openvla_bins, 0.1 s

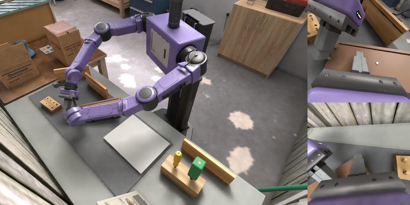R -483 52 1001, -16 98 -7, -94 -14 30, 0. L -397 38 1029, -20 -13 97, 97 -15 19, 0. Base. Camera 1624, 4 -67 -74

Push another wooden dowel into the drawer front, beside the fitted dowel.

128 129 129 128 128 128 0 128 128 128 128 128 128 0 128 128 128
